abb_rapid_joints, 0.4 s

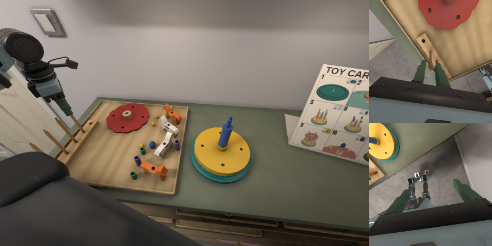R joints 143 55 -68 123 -47 115 -98, 300 -246 364, 0 0 -100, 0 -100 0, 110. L joints 124 92 -91 102 91 -98 -19, 383 561 146, 0 0 -100, -49 -87 0, 23. Torso joints 427. Base. Head 23 46. Camera 178 31 487, 64 27 -72, 39 -92 0
T_ROB_R: MoveAbsJ [143.4,55.2,-68.2,123.5,-47.4,115.2,-98.4], vmax, fine, tool0;
T_ROB_R: g_MoveTo 110.0;
T_ROB_L: MoveAbsJ [123.6,91.6,-91.3,101.8,91.3,-97.8,-19.0], vmax, fine, tool0;
T_ROB_L: g_MoveTo 23.3;
Set_torso [426.6];
Set_base [0.0,0.0,0.0];
Set_head [22.9,45.9];

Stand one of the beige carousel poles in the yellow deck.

T_ROB_L: MoveAbsJ [121.2,92.2,-92.7,102.4,90.5,-94.1,-19.0], vmax, fine, tool0;
